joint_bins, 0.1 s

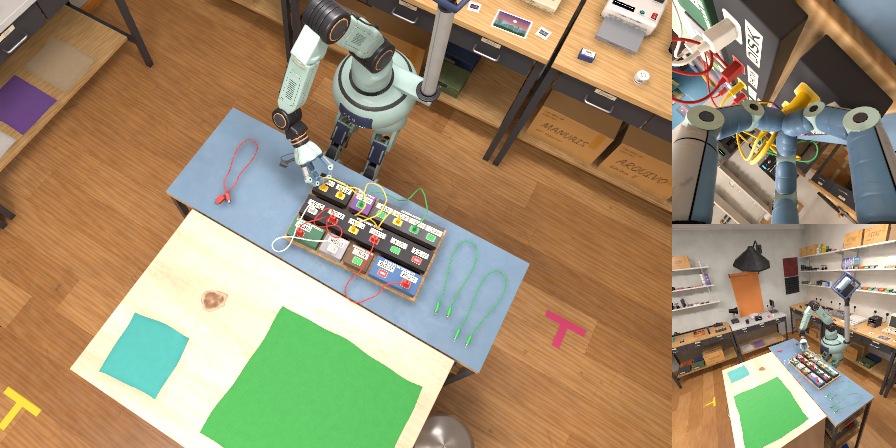R joints 15 22 128 83 54 89, 418 82 80, 31 73 -61, -93 9 -37, 0, tips 0 -7 134, 5 4 131, -8 7 134. Torso joints 255. Base. Camera 1081 503 1626, -34 -18 -92, -52 85 2

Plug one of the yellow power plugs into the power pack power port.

128 129 128 129 128 127 45 128 128 128 128 128 128 128 128 128 128 128 128 128
